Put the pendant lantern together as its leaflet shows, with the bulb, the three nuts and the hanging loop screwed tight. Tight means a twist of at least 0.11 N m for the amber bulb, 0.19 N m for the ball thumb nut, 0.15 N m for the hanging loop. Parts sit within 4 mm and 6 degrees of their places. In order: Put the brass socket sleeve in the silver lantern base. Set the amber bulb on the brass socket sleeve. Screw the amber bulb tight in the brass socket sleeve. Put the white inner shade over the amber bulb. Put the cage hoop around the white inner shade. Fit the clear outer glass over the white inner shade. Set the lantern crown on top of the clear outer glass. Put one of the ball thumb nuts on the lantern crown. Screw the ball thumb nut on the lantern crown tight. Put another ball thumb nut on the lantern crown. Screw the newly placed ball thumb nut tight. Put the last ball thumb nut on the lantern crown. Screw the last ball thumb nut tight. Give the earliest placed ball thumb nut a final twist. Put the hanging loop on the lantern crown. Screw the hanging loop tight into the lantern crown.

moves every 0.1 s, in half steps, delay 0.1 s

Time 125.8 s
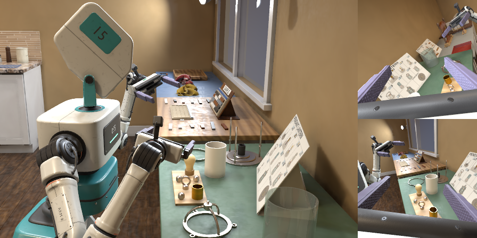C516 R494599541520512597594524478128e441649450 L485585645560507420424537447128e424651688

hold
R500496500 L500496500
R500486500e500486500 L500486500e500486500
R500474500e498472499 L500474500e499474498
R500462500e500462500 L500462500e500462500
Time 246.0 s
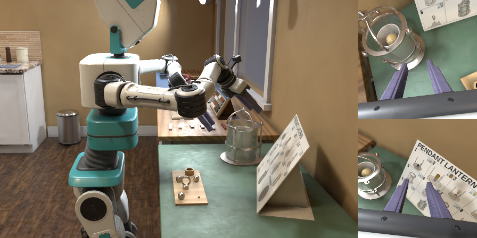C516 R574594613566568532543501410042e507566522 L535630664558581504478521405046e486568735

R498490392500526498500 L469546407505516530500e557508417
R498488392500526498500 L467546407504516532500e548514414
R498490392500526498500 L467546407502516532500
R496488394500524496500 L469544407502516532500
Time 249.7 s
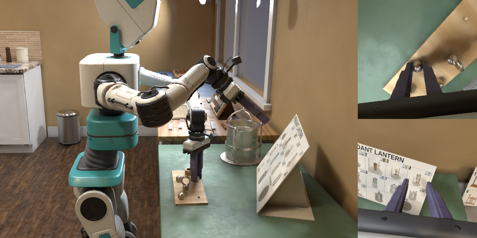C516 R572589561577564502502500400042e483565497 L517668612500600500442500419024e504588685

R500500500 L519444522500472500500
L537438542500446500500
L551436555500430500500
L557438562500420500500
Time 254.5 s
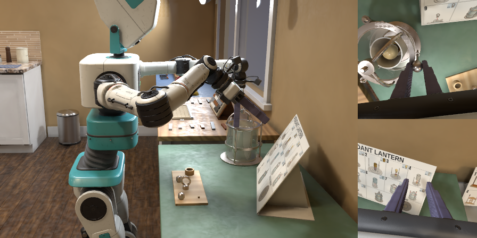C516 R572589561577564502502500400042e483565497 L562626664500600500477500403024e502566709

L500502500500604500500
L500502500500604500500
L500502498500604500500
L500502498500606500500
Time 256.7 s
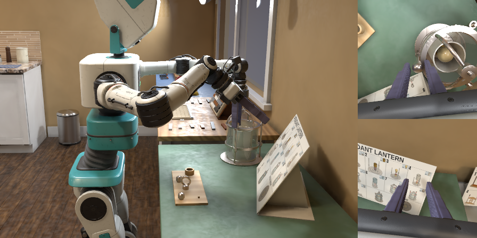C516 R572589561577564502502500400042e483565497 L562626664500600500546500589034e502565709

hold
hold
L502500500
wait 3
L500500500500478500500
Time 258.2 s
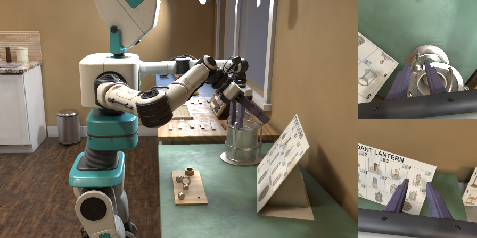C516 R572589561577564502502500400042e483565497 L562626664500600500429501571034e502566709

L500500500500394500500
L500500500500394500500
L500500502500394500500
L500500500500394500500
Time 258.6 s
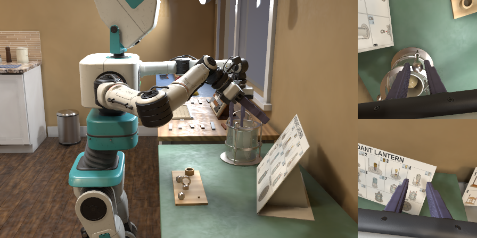C516 R572589561577564502502500400042e483565497 L562626664500600500400500497034e502566709

L500502500500394500500
L500502500500394500500
L500500500500394500500
L500498500500394500500
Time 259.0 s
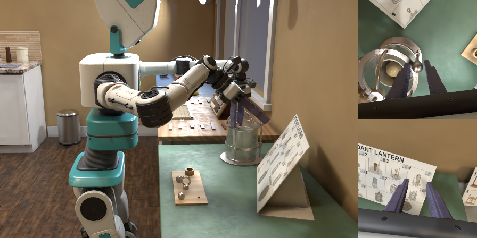C516 R572589561577564502502500400042e483565497 L562626664500600500434500425034e502566709

L500500500500394500500
L500500500500394500500
L500500500502394500500
L500500500502394500500
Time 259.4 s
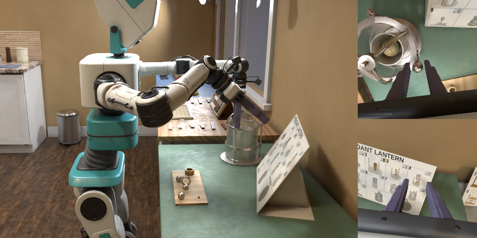C516 R572589561577564502502500400042e483565497 L562626664500600500510500401034e502567708

L500500498500394500500
L500500500500394500500
L500500500500398500466
L500500500500418500500
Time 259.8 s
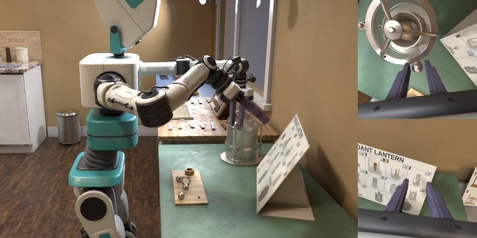C516 R572589561577564502502500400042e483565497 L563626664499600500579501439034e503567708

L500500500500444500500
L500500500500490500500
L500500500500538500500
L500500500500574500500
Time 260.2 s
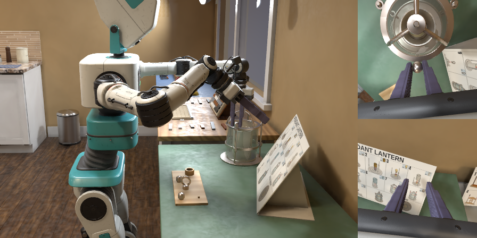C516 R572589561577564502502500400042e483565497 L562626664499600500592501461024e503567708

L500500500500596500500
L500500500500604500500
L500500500500606500500
L500500500500606500500
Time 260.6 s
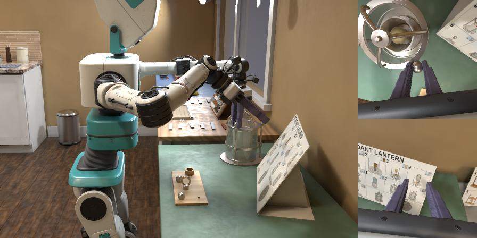C516 R572589561577564502502500400042e483565497 L562626664500600500543501410024e503567708

L500500500500606500500
L500500500500606500500
L500500500500606500500
L500500500500606500500
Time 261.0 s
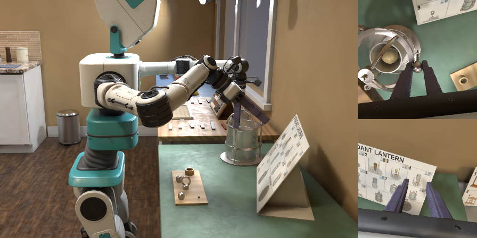C516 R572589561577564502502500400042e483565497 L562626664500600501463501407024e502566708

L500500500500606500500
L500500500500606500500
L500500502500606500500
L500500502500606500500
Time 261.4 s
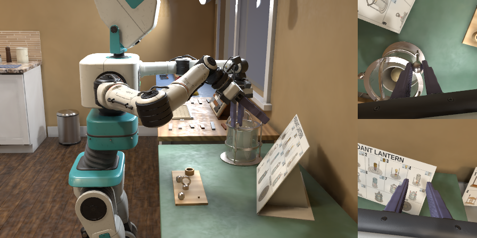C516 R572589561577564502502500400042e483565497 L562626664501600500407501463024e502566709

L500500502500606500500
L502500502500606500500
L502500502500606500500
L502500502500606500500
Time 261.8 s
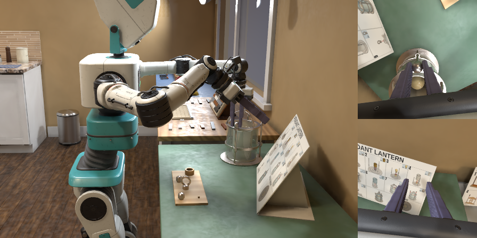C516 R572589561577564502502500400042e483565497 L562626664501600500410501543024e502566709

L502500502500606500500
L502500502500606500500
L502500500500606500500
L502500500500606500500
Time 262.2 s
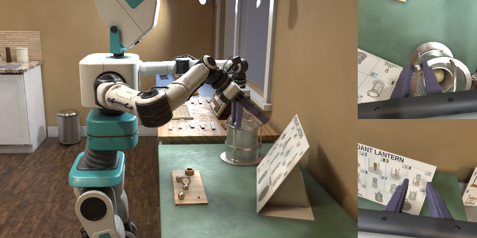C516 R572589561577564502502500400042e483565497 L562626664500600499470501595024e502566709

L502500500500602500510
L502500500500584500500
L502500500500560500500
L502500500500532500500
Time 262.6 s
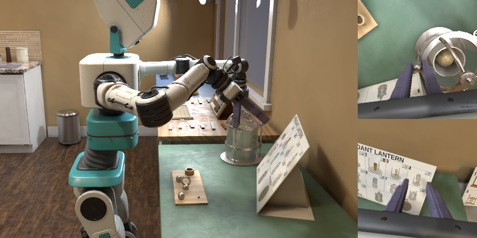C516 R572589561577564502502500400042e483565497 L562626664500600499538501593033e502566709

hold
hold
hold
hold
L500500500500478500500
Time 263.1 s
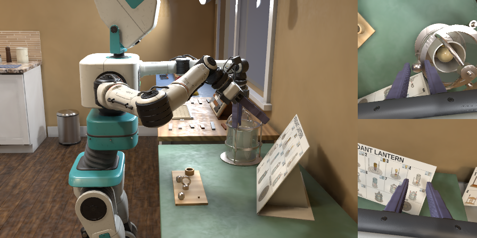C516 R572589561577564502502500400042e483565497 L562626664500600499546501589034e502566709

L500500500500452500500
L500500500500424500500
L500500500500404500500
L500500500500396500500
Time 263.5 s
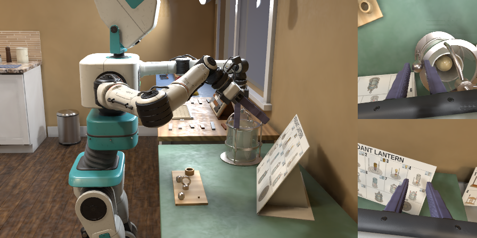C516 R572589561577564502502500400042e483565497 L562626664500600499503501600034e502566709

L500500500500394500500
L500500500500394500500
L500500500500394500500
L500500500500394500500
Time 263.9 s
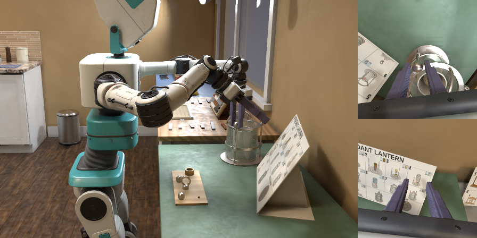C516 R572589561577564502502500400042e483565497 L563626664500600500429501571034e502566709

L500500500500394500500
L500500500500394500500
L500500500500394500500
L500500500500394500500
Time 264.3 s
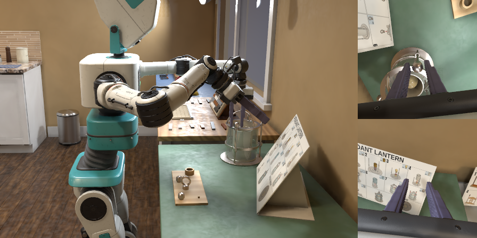C516 R572589561577564502502500400042e483565497 L562626664500600500400500497034e502566709

L500500500500394500500
L500500500500394500500
L500500500500394500500
L500500500500394500500
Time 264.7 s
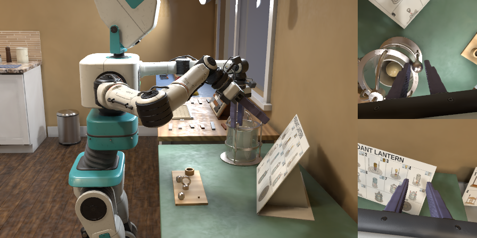C516 R572589561577564502502500400042e483565497 L562626664500600500434500425034e502566708

L500500500500394500500
L500500500500394500500
L500500500502394500500
L500500500502394500500
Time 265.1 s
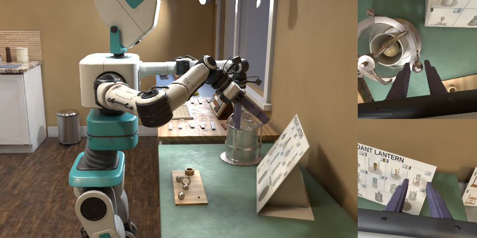C516 R572589561577564502502500400042e483565497 L562626664500600500510500400034e502567708

L500500498500394500500
L500500500500394500500
L500500500500398500466
L500500500500418500500
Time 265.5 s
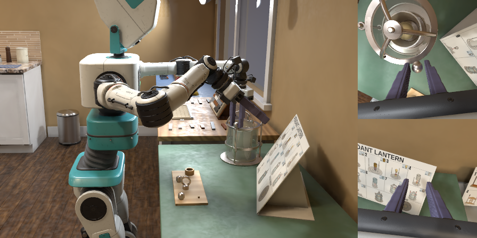C516 R572589561577564502502500400042e483565497 L563626664499600500579501439034e503567708

L500500500500444500500
L500500500500490500500
L500500500500536498500
L500500500500574500500
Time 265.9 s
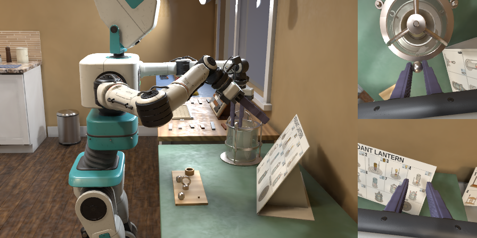C516 R572589561577564502502500400042e483565497 L562626664499600500592500461024e502568708

L500500500500598500500
L500500500500606500500
L500500500500606500500
L500500500500606500500
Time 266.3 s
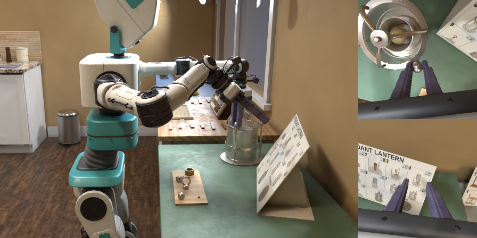C516 R572589561577564502502500400042e483565497 L562626664499600500542501409024e503567708

L500500500500606500500
L500500500500606500500
L500500500500606500500
L500500500500606500500
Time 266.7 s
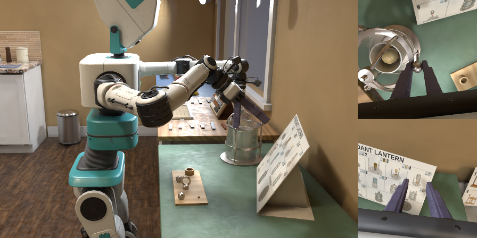C516 R572589561577564502502500400042e483565497 L562626664500600501463501407024e502567708

L500500500500606500500
L500500500500606500500
L500500500500606500500
L500500500500606500500
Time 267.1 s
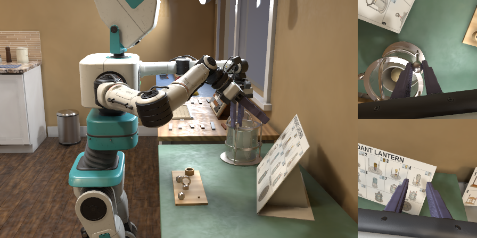C516 R572589561577564502502500400042e483565497 L562626664500600500407501464024e502566709

L502500500500606500500
L502500500500606500500
L502500500500606500500
L502500500500606500500
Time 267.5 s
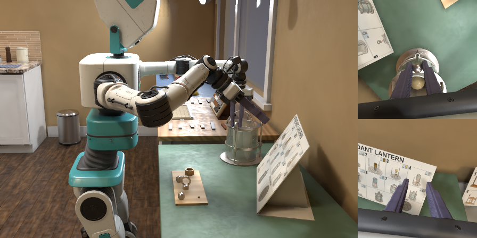C516 R572589561577564502502500400042e483565497 L562626664501600500410501543024e502566709

L502500500500606500500
L502500500500606500500
L502500500500606500500
L502500500500606500500
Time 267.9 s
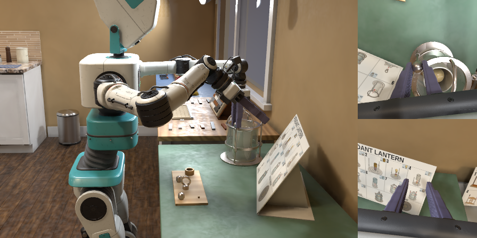C516 R572589561577564502502500400042e483565497 L562626664500600499470501595024e502566709

L502500500500602500510
L502500500500582500500
L502500500500560500500
L500502500500532500500
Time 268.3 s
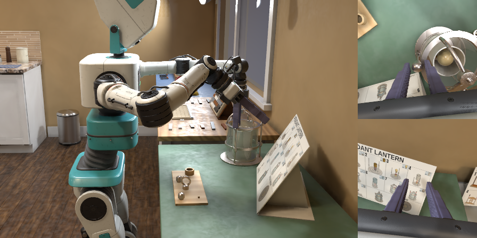C516 R572589561577564502502500400042e483565497 L563626664500600499538501593034e502566709

hold
hold
hold
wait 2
L500500500500478500500
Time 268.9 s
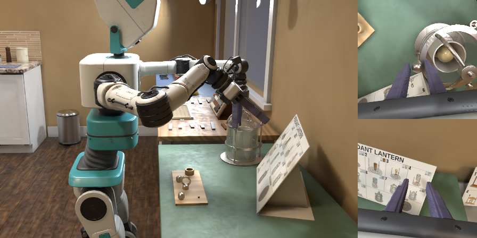C516 R572589561577564502502500400042e483565497 L563627664500600499545501589034e502566709

L500500500500452500500
L500500500500426500500
L500500500500404500500
L500500500500396500500
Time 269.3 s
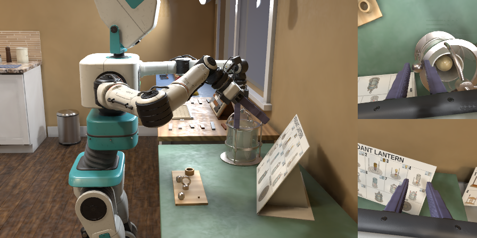C516 R572589561577564502502500400042e483565497 L563627664500600499503501600034e502566709

L500500500500394500500
L500500500500394500500
L500500500500394500500
L500500500500394500500
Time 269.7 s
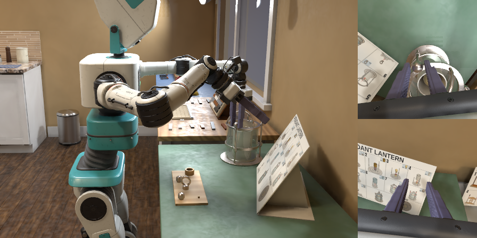C516 R572589561577564502502500400042e483565497 L563627664501600500429500571034e502566709

L500500500500394500500
L500500500498394500500
L500500500498394500500
L500500500500394500500
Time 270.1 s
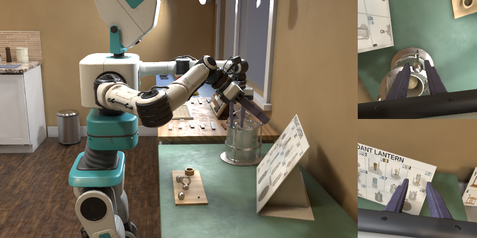C516 R572589561577564502502500400042e483565497 L563627664500600500400500497034e502566709

L500500500500394500500
L500500500500394500500
L500500500500394500500
L500500500500394500500
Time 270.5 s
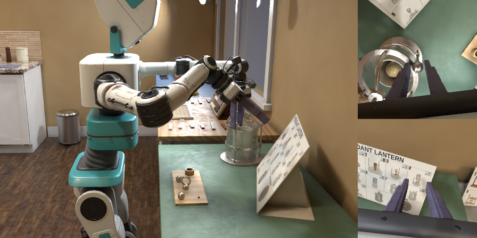C516 R572589561577564502502500400042e483565497 L562627664500600500434500425034e502567709

L500500500500394500500
L500498500500394500500
L500498500502394500500
L500500500502394500500e500496500
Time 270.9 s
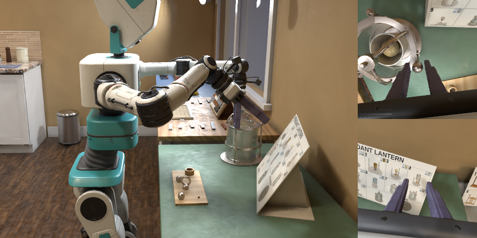C516 R572589561577564502502500400042e483565497 L562627664500600500510500400034e502567708

L500500500500394500500
L500500500500394500500
L500502500500398500466
L500500498500418500500
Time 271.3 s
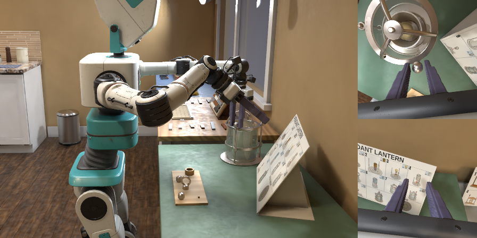C516 R572589561577564502502500400042e483564497 L562627664499600500579501439034e502567708

L500500500500444500500
L500500500500490500500
L500500500500536500500
L500500500500574500500
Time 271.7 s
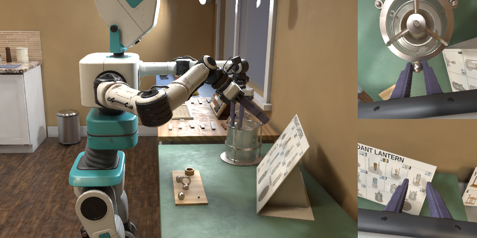C516 R572589561577564502502500400042e483564497 L562627664500600500592500461024e502567708

L500500500500598500500
L500500500500604500500
L500500500500606500500
L500500500500606500500
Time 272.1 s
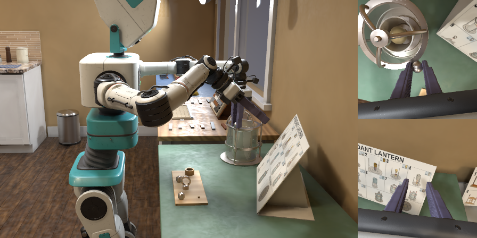C516 R572589561577564502502500400042e483564497 L562627664500600500542500409024e502567708

L500500500500606500500
L500500500500606500500
L500500500500606500500
L500500500500606500500
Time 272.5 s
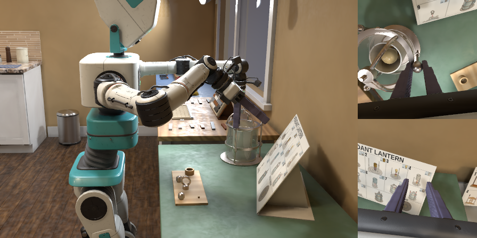C516 R572589561577564502502500400042e483564497 L562627664500600500463500407024e502566708

L500500500500606500500
L500500500500606500500
L500500500500606500500
L500500500500606500500
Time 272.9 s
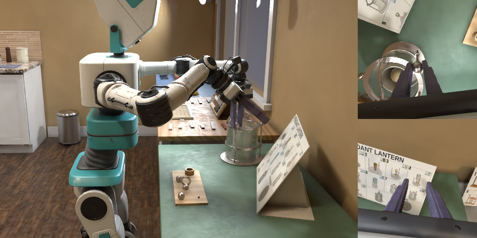C516 R572589561577564502502500400042e483564497 L562627664500600500407500464024e502566709

L500500500500606500500
L502500500500606500500
L502500500500606500500
L502500500500606500500
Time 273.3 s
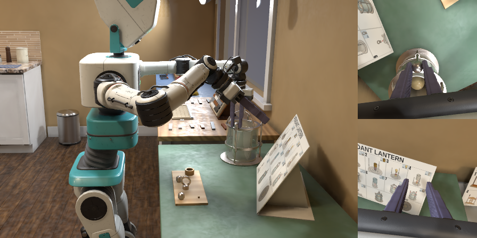C516 R572589561577564502502500400042e483564497 L562627664500600500410500543024e502566709

L502500500500606500500
L502500500500606500500
L502500500500606500500
L502500500500606500500
